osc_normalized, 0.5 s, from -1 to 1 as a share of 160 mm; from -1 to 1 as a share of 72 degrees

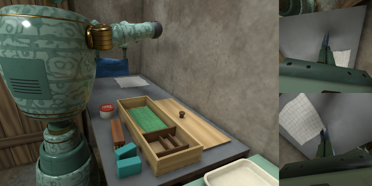R 480 -260 1032, 0 0 -100, -99 -16 0, 3. L 450 -66 1033, 0 -1 -100, 98 17 0, 3. Base. Camera -678 -495 1263, 92 9 -39, 11 -99 3

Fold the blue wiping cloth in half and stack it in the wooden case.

[-0.164, -0.223, 0.019, -0.002, 0.000, -0.081, 0.91, -0.043, -0.211, 0.018, 0.002, -0.003, -0.081, 0.91, 0.000, 0.000, 0.000]
